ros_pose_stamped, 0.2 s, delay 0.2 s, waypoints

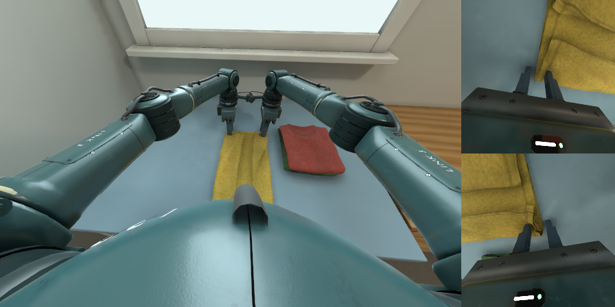R 595 -89 17, -14 7 -99, 99 1 -14, 30. L 592 52 16, -13 -5 -99, -99 0 13, 28. Base. Head 5 52. Camera 104 7 476, 61 5 -79, 9 -100 0
right_pose: {position: {x: 0.5946, y: -0.0888, z: 0.0170}, orientation: {x: -0.701, y: -0.709, z: 0.025, w: 0.072}}
right_gripper: {position: 0.0298}
left_pose: {position: {x: 0.5921, y: 0.0520, z: 0.0155}, orientation: {x: 0.705, y: -0.706, z: -0.031, w: 0.064}}
left_gripper: {position: 0.0279}
base: {forward: 0.0000, left: 0.0000, turn_left: 0.000}
head: {pan: 0.088, tilt: 0.907}

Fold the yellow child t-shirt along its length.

right_pose: {position: {x: 0.5941, y: -0.0880, z: 0.0121}, orientation: {x: -0.701, y: -0.709, z: 0.025, w: 0.072}}
left_pose: {position: {x: 0.5913, y: 0.0507, z: 0.0115}, orientation: {x: 0.705, y: -0.706, z: -0.031, w: 0.064}}
left_gripper: {position: 0.0299}
base: {forward: -0.0006, left: 0.0000, turn_left: 0.000}
